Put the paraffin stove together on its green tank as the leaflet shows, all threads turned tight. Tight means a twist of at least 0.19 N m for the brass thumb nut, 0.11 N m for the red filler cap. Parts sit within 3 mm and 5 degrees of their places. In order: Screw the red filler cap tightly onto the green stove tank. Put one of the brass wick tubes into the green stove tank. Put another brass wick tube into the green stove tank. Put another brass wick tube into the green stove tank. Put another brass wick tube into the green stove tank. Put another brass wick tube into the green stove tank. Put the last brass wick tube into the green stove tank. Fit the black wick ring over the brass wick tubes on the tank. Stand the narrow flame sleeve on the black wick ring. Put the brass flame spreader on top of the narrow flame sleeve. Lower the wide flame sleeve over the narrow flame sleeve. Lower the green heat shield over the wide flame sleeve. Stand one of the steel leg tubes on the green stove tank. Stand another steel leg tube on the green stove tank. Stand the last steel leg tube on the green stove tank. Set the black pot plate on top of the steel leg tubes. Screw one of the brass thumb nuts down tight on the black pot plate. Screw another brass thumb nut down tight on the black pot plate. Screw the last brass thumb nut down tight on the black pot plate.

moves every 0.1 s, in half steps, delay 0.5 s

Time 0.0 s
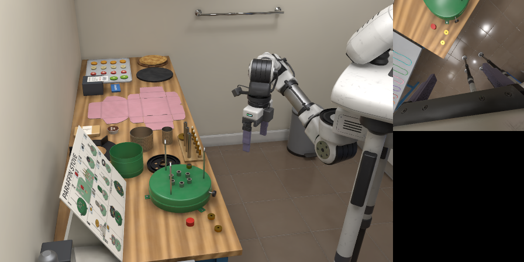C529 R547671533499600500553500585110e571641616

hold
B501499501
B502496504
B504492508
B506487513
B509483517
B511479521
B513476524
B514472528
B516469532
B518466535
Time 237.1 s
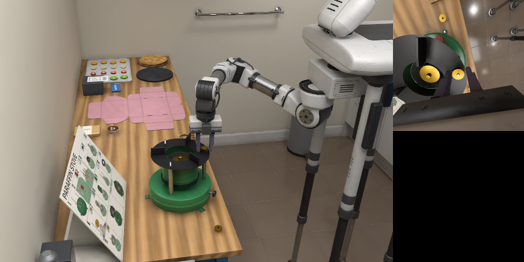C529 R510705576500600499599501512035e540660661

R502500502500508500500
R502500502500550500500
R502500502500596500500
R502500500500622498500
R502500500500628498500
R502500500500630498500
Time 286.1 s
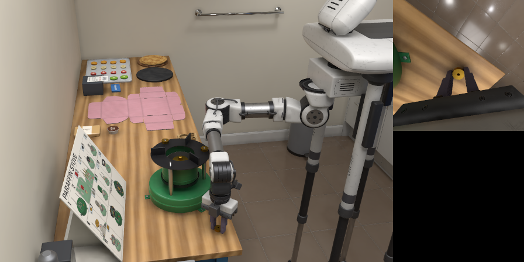C529 R522750522499600498585500448026e521684614

R489404507500480500500
R481390512502462500500
R470386518502444500500
R460396523500426500500
R453408528500414500500e504472520
R449424530500406500500
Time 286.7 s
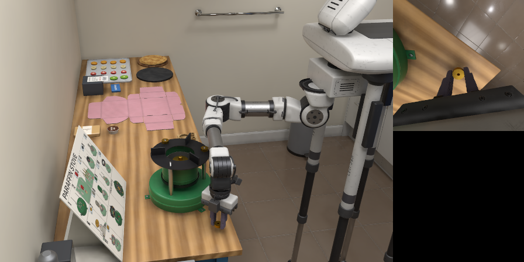C529 R521741523499600498587500451026e521678615

R449438530502402500500
R447452532502402500500
R447460532500402500500e508468517
R447464532500402500500e508468517
R449468530500402500500
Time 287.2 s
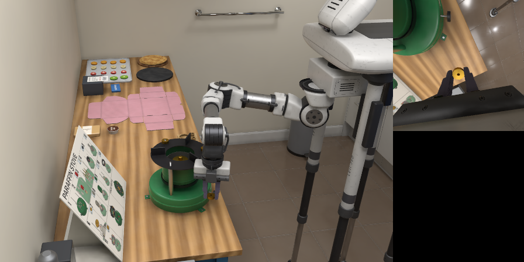C529 R513715528499600499600501506026e522668619

R449472530500402500500e505480509
R447476530500402500500e507474509
R447474532500400502500
R449476530500400502500
R449482530500402500500
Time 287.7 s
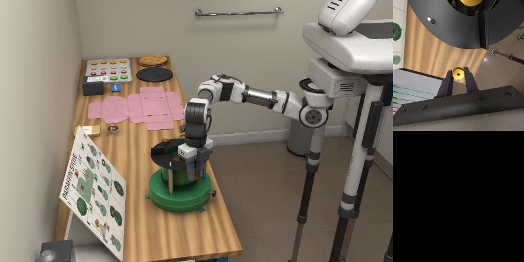C529 R501705535500600499568501573026e524663622

R449486530500404500500
R457494527500416500500
R468508520500436502500
R481514510502460502500
R491510505
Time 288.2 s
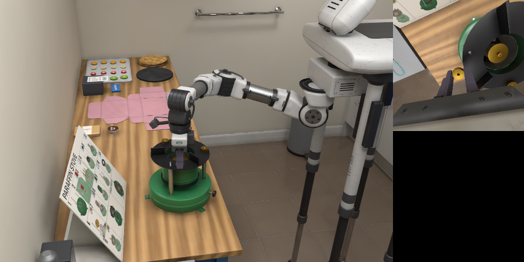C529 R486698543499600499482501598026e524660624

R498502500500496500500
hold
hold
R507502505500496500500
R511502511500494500500
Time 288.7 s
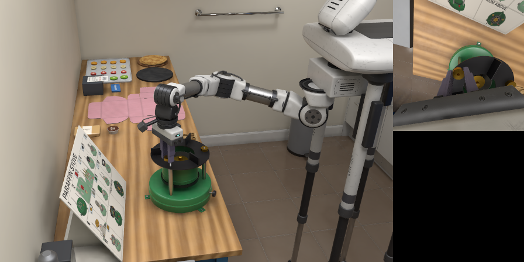C529 R478698548499600499433500575026e524661624

R511504511
R509504509
R506506503
R502508504
R500510502
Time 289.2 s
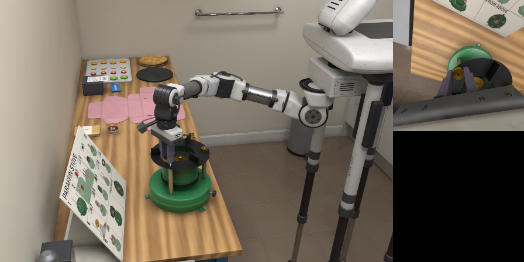C529 R479698549499600499431500572026e524662626

R500510500
R500508500
R500508500
R500506500
hold
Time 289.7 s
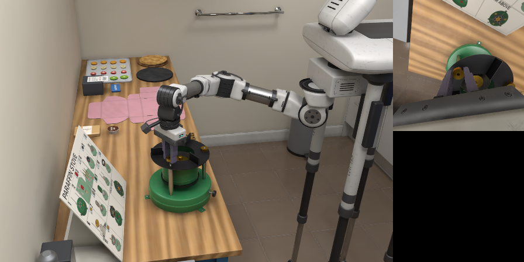C529 R480700551499600499430500571026e524663628

R500500500
hold
hold
R500510500
R500518500500508500500
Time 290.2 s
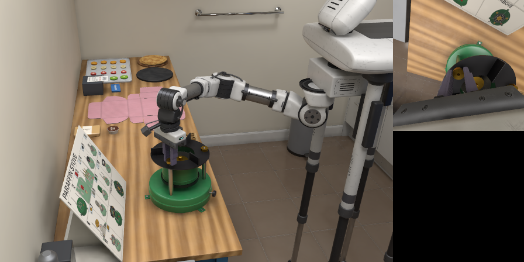C529 R480702550499600499430500572025e524663628

R500516500500548500500
R500506498500592500500
R500506498500618500500
R500506498500624500500
R500506498500626500500
R500506498500626500500
R500506498500626500500
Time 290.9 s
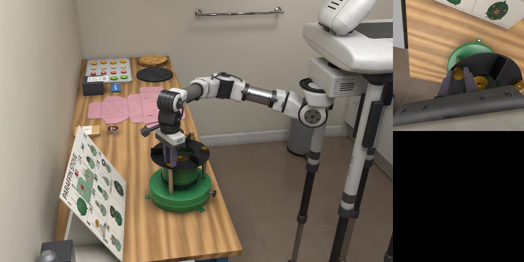C529 R480704551499600499446500584025e524664629

R498506498498626500500
R498506498498626500500
R498506498500626500500
R498506498500626500500
R498506498500626500500
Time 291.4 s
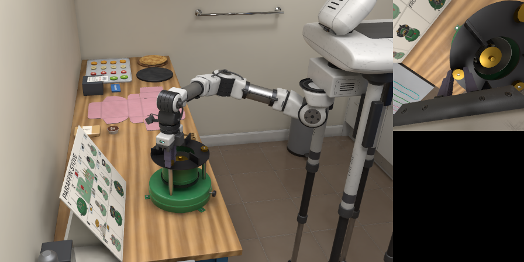C529 R480704551499600500556501583025e525661629

R498506498500626500500
R498506498500626500500
R498506498500626500500
R498506498500626500500
R498506498500626500500
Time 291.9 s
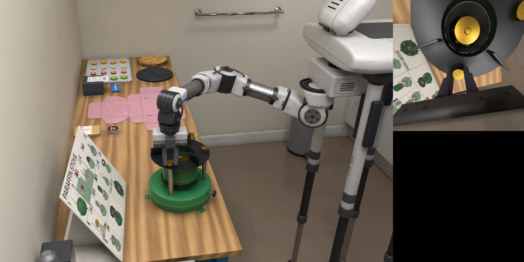C529 R480704551500600499600500490025e526657629

R498506498500626500500
R498506498500626500500
R498506498500626500500
R498506498500626500500e502496500
R498506498500626500500e496510500
